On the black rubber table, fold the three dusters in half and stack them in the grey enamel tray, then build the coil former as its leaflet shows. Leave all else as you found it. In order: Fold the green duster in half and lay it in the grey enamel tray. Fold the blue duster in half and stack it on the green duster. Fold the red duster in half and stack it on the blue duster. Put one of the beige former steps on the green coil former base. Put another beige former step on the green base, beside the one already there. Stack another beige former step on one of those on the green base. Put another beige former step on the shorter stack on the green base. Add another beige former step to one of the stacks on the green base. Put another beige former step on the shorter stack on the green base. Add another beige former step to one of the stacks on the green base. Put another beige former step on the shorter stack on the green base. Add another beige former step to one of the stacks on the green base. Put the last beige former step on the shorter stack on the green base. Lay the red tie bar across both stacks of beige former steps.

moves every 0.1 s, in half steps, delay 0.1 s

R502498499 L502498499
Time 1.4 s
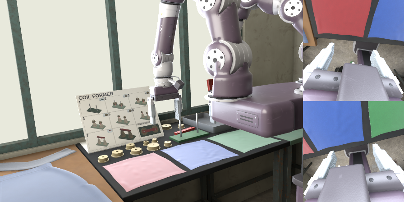C511 R572579527500600500591500542094e595458509 L510566489501600499591500541094e529445468

R510498503500496500500
R523496509500492500500
R539494515500484500500
R557494520500478500500
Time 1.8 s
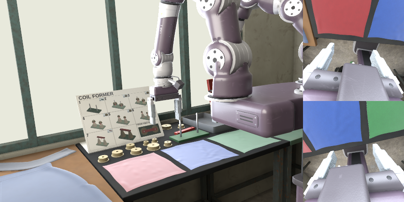C511 R576578529500600500588500547094e598457511 L510566489501600499591500541094e529445468

R570492526500472500500
R577492528500470500500
R582492527500468500500
R582492526501468498500
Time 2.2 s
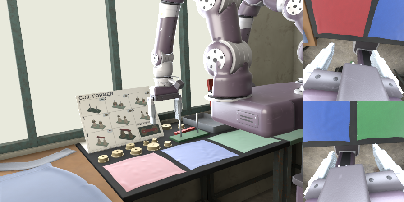C511 R591577535499600500576501565094e607454515 L510566489501600499591500541094e529445468

R578492524501466498500
R577492522501466498500
R577492520501468498500
R578494518501468498500
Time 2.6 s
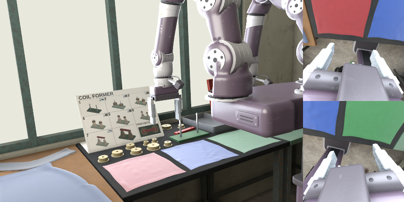C511 R609575540499600500557501582094e618452519 L510566489501600499591500541094e529445468

R576494519502468499500
R574494517501466498500
R573494515500466500500
R571494514501468504500
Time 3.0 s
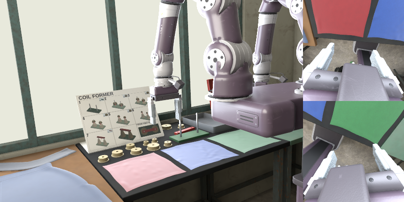C511 R624574544498600499535501594094e628451522 L510566489501600499591500541094e529445468

R570494510502470507500
R572494504502470509500
R574494496500468508500
R574494490500468508500
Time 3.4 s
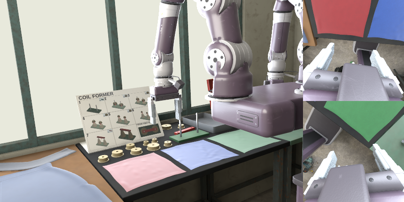C511 R639573544491600499513502599094e641451520 L511566489501600499591500541094e529445468

R575496486500470508500
R576496482500470508500
R576496476499468510500
R574496473499468510500
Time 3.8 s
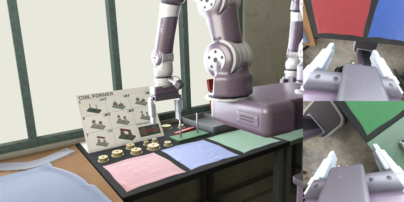C511 R652573541485599497494503600094e653452517 L511566489501600499591500541094e529445468

R575496469500470508500
R576496466500470508500
R574496465500470508500
R568496465500472508500
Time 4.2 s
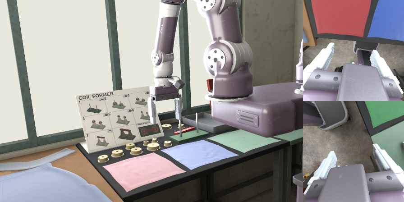C511 R668572535479597493472501596094e664453514 L511566489501600499591500541094e529445468

R556496470498476506500
R542498477499482504500
R525498484499488502500
R510498493
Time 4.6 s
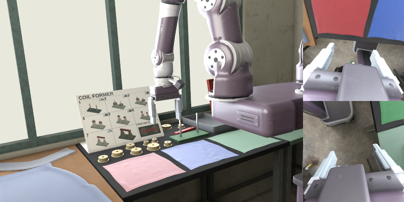C511 R678571530476597490459499591094e670454512 L511566489501600499591500541094e529445468

hold
hold
hold
hold
hold
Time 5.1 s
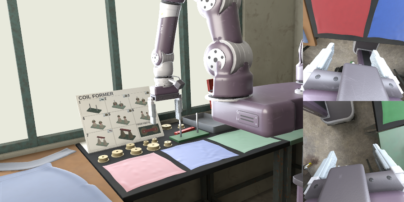C511 R678572530476597489459500591094e670454512 L511566489501600499591500541094e529445468

hold
R495498505 L504500507500494500500
R490498512501500498496 L510500515500488500496
R485502523501500496500 L519500528500482500500
R481504532501500496494 L527502537502478501494
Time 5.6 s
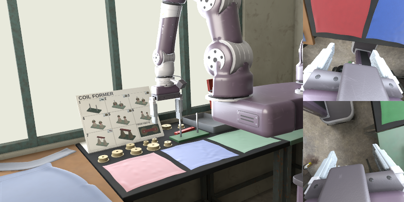C511 R676572532478597490459500591090e668454513 L513566492500600499588500548090e530446470

R477504537503500497500 L531504544502474501500
R474504538503498497497 L534504547502470499497
R473506538504498495500 L536506548501468498500
R471508537504500495497 L538508548501468498497
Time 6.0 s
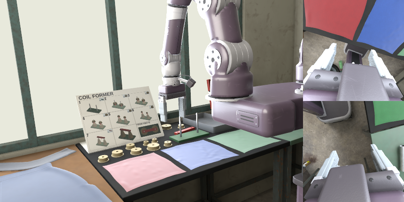C511 R671573541481598491458501591084e664456518 L520568502500600499576501565083e534448476

R469508537504500495500 L540508549502468499500
R469508535504498495497 L541508547502468499497
R469508535504498495500 L543510548502470499500
R470508533503500497497 L545510546502470499497
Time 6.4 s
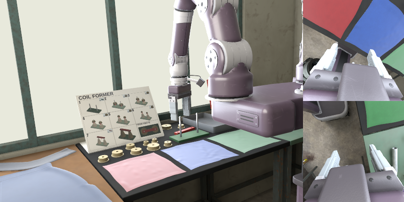C511 R664575549485599492457501590078e659457523 L528570512500600499559501580077e539450482

R470510533505500497500 L546512544502468499500
R470510533505500495497 L546512544502468499497
R468510532504498495500 L548512543502468499500
R468510532504498495497 L549512541502470499497
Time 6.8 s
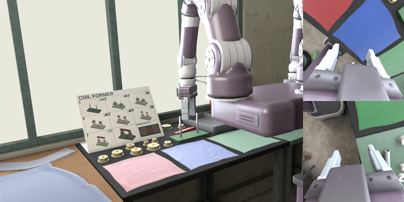C511 R658578556489599494457500590072e654460527 L538573522500600499539501592071e544454489

R468510531 L551514541502470499500
R467510528503500497497 L551514541501468498497
R465512527503498497500 L553516540501468498500
R465514527503498497497 L553518540502468499497
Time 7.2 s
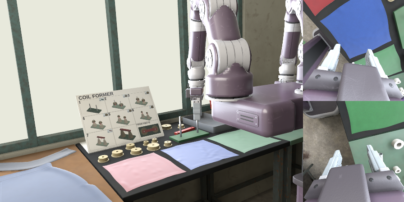C511 R651581563492600495456500590066e649463531 L548576531500600499518501598065e550459495

R463516527503498497500 L555520541502468499500
R462516524503498497497 L557522541501470498497
R460518524503498497500 L557524539501470498500
R460518524503498497497 L559526540502468499497
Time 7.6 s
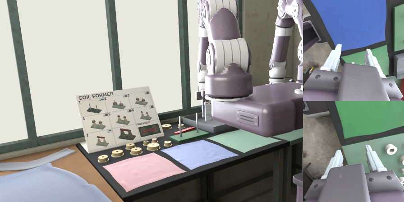C511 R643585569495600497454500589060e643467536 L560581539500600499496501600059e558466501

R459518521503498497500 L561528540502468499500
R459518521503498497497 L561528540502468499497
R457520521503498497500 L562530538502468499500
R457522519503498497497 L564530539501470498497
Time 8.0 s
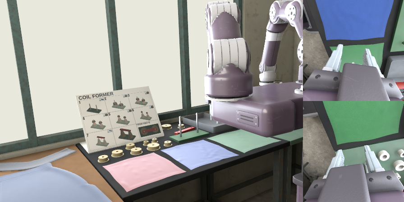C511 R633590574498600498453501588051e637472539 L574588549499600499470500595050e566475506

R458522517 L562530537501472498500
R462520516502498499500 L557528533502474499500
R470514512502498499500 L545524523502478499500
R477508506502500499500 L532516518502484499500
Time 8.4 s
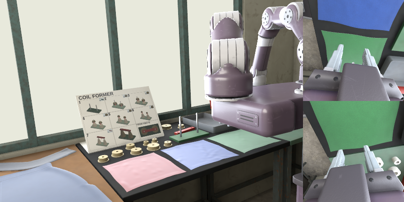C511 R627594578499600499452501588051e631476542 L584593555500600499455501589050e572485509

R487504501 L517506507
L506500502
hold
hold
hold
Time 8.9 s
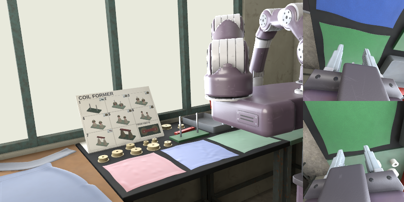C511 R626594578500600500453500588051e630477542 L586595556500600500452500588050e574486510

hold
L497496497
hold
hold
hold
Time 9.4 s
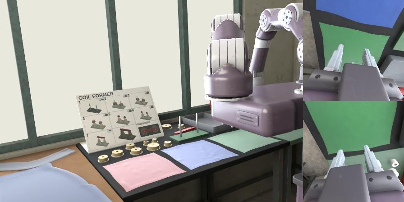C511 R625594578500600500453500588051e630477542 L586594556500600500452500588050e573486510

R501506502 L500506500
R503516505501498498500 L501516504500498500500
R502528509 L504530507
R501538511 L504540509
R502546509 L504548509
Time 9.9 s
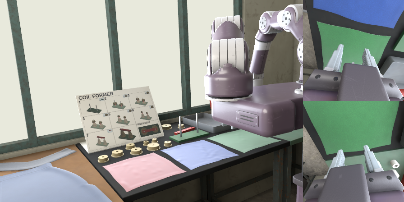C511 R626600580500600500452501588051e630483545 L587600558500600500452500587050e574492512

R503550505502498501500 L500552506500498500500
R502548501 L500550500
R501544498 L501544498
R499534498 L501534498
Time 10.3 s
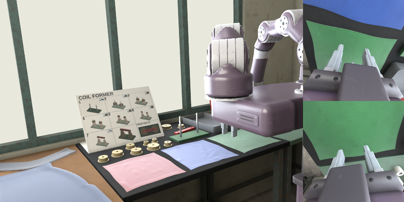C511 R627610581500600500451500587051e630492548 L587610559500600499451501587050e575502513

R499524498 L499524498
R499512498 L499512498
R499502498
hold
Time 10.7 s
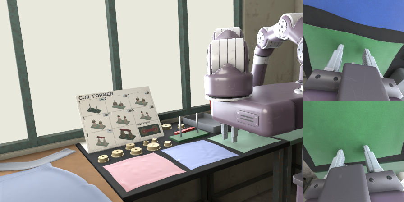C511 R627614581500600500451500587051e630495549 L587614559500600499451501587050e575506514

hold
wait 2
R499500498 L499500498
R499502498 L499504498
R499502498 L499504498
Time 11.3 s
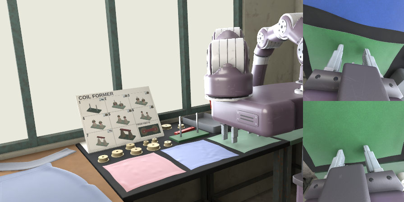C511 R626615581500600500451500587051e630495549 L587615559500600499451500587050e575506514

R501502498 L501504498
R501504498 L501504498
R499504498 L499504498
R499502498 L499504498
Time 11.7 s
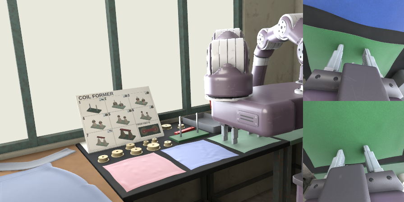C511 R627616581500600500451500587051e630496549 L587616559500600499451500587050e575507514

R499502498 L499506498
R501504498 L499506498
R501504498500500500497 L499504498
L499506498500500500497
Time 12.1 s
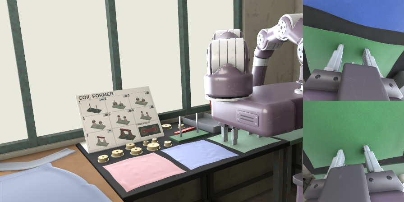C511 R626616581500600500451500587049e630497549 L587617559500600500451500587051e575508514

L499506498500500500509
hold
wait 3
R499504498500500500495 L499504498500500500494
hold
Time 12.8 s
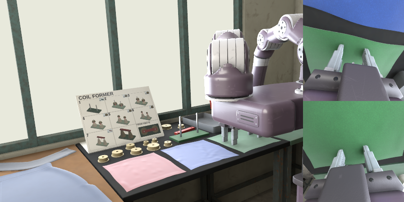C511 R626616581500600500451500587049e630497549 L587617559500600500451500587049e575509514

hold
R501502498
R501502498500500500495 L499504498500500500495
hold
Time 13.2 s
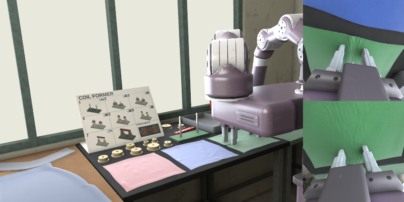C511 R627616581500600500451500587041e630497549 L587617559500600500451500587041e575509514

R499504498
hold
R499502498500500500494 L499504496500500500495
hold
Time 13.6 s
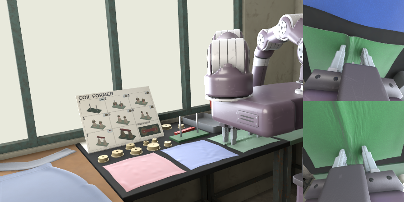C511 R626616581500600500451500587036e630497549 L587617559500600500451500587037e575509514

hold
R499504496
R499504496500500500496 L499504498500500500495
hold
hold
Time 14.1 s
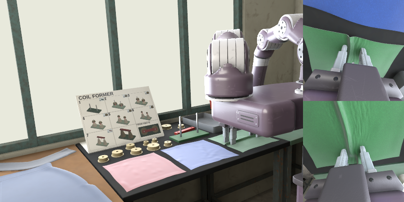C511 R626616581500600500451500587033e630497549 L587617559500600500451500587033e575509514

hold
R499504498498500499494 L499506498500500500494
hold
R501502498500500500500 L499504496
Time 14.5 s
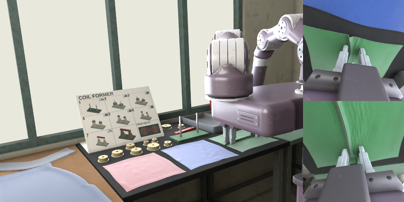C511 R626616581500600500451500587028e630497549 L587617559500600499451500587028e575509514

R500498500 L498498499
hold
hold
R499498498 L501498498500500500503
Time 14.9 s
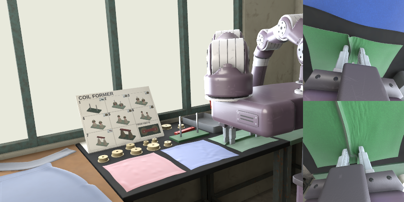C511 R626616582500600500451500587027e630497549 L587617560500600499451500587027e575509514

L501500498500500500503
hold
L499500498502500501497
R499500498
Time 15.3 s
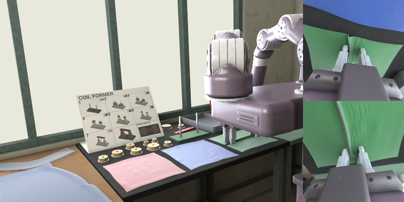C511 R626616582500600500451500587027e630497549 L587617560499600499451500587027e575509514

R499502498
R499504498 L499502498
L499504498
hold
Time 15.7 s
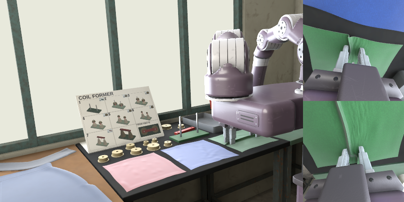C511 R626616582500600500451500587027e630497549 L587617560499600500451500587027e575509514

hold
hold
R499502498
hold
hold
hold
R499504498
hold
R499502498 L499502498
hold
L499504498
hold
hold
R499504498
hold
L499502498
R499502498
L499504498
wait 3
R499504498
hold
R499502498
hold
L499502498
R499504498
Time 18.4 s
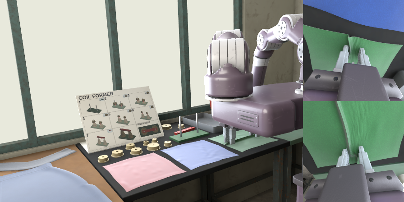C511 R626616582500600500451500587027e630497549 L587617560499600500451500587027e575509514

L499504498
R499502498
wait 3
R499504498
L499502498
R499502498
L499504498
hold
hold
R499504498
hold
hold
R499502498
hold
hold
L499502498
R499504498
R499504498500500500493 L499504498500500500494
R499502498
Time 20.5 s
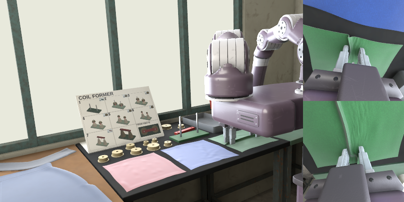C511 R626616582500600500451500587027e630497549 L587617560499600500451500587027e575509514

R499502498500500500490
hold
R499504496500500500508
L499502498
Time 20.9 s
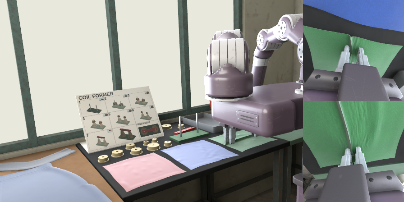C511 R626616582500600500451500587016e630497549 L587617560499600500451500587022e575509514

R499502496498500499496 L499502498500500500494
L499504498
R499504498500500500500
hold
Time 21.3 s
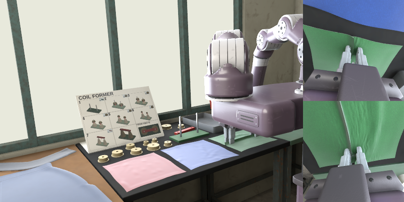C511 R626616582500600500451500587018e630497549 L587617560499600500451500587017e575509514

R501502496500500500494 L499504498500500500495
hold
R501504496500500500496 L499504498500500500495
hold
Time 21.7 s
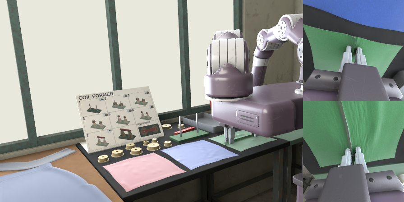C511 R626616582500600500451500587011e630497549 L587617560499600499451500587010e575509514

R499504498498500499495 L499502498500500500497
hold
R499502498500500500500 L498504499
hold
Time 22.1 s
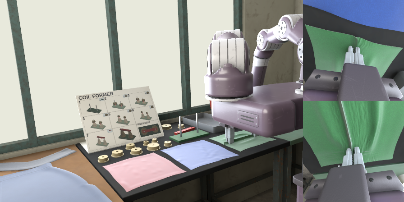C511 R626616582500600500451501587008e630497549 L587617559499600499451501587005e575509514

R501504498
hold
L498502499
hold
hold
R499502498 L498504499
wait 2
R501504498
L498502499
hold
R501502498
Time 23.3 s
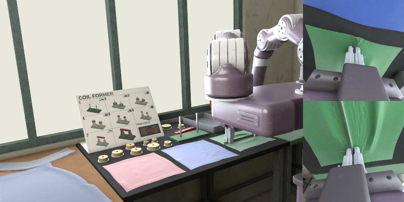C511 R626616582500600500451500587007e630497549 L587617559499600499451501587004e575509514

L498504499
hold
hold
R499504498 L498502499
hold
hold
R501502498 L498504499
hold
hold
R501504498
L498502499
hold
hold
R501502498 L498504499
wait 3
R499504498 L498502499
hold
hold
R501502498 L498504499
hold
hold
R501504498 L498502499
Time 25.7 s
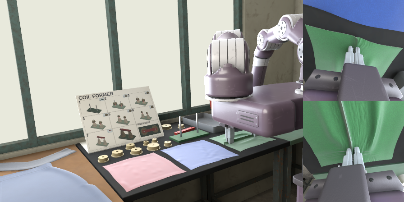C511 R626616582500600500451500587007e630497549 L587617559499600499451501587004e575509514

hold
hold
R501502498 L498504499
hold
hold
R499504498
L498502499
hold
R501502498
L498504499
hold
hold
R501504498 L498502499
hold
hold
L498504499
R501502498
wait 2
R499496498 L498498499
R499490498 L498490499
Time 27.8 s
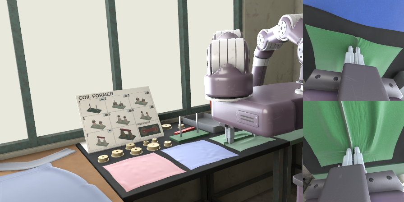C511 R626616582500600500451500587007e630497549 L587617559500600499451501587004e575509514

R501480498 L498480499502500501495
R501468498 L499468498
R499462496 L499464496
R499462496 L499462498
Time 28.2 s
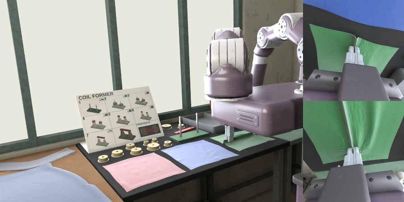C511 R626612582500600500451500587003e630492548 L587613560499600500451500587002e575503513

R499462498 L499462498
R499464498 L499462498
R499462498 L499462498
R499462498 L499462498
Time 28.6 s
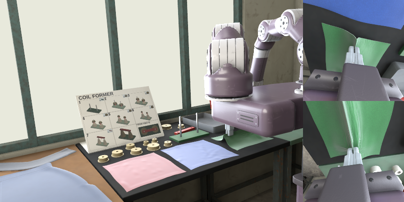C511 R626604582500600500451500587003e630486546 L587605560499600500451500587002e575497512

R499462498 L501462498
R499462498 L499462498
R499462498500502500500 L499462498501500498500
R499462498 L499460498
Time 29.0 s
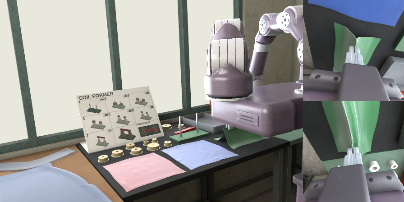C511 R626596581500600500451500587003e630479544 L587597560500600500451500587002e574490511

R499462498 L499462496
R501462498 L501462498
R501462498 L501462498
R499462498 L501462498
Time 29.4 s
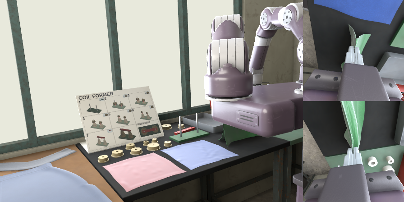C511 R626589581500600500452500588003e631474541 L587590560500600500451500587002e574484509

R499462498 L499462498
R499462496 L499462496
R499464498 L499464498
R499468498 L501466498
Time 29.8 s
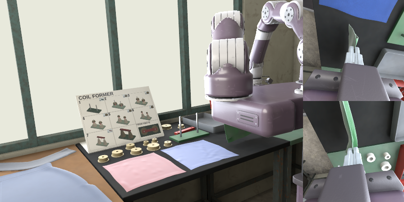C511 R626581581500600500452500588003e631468538 L587582560500600500451500587002e573479508

R498474499 L499474498
R499480498 L499482498
L499490498
hold
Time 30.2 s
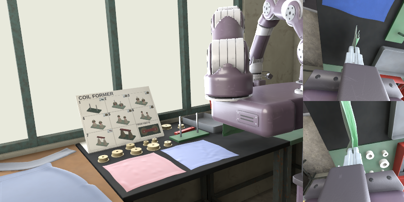C511 R626577581500600500452500588003e631466537 L587578560500600500451500587002e573477507

R499498498
hold
hold
hold
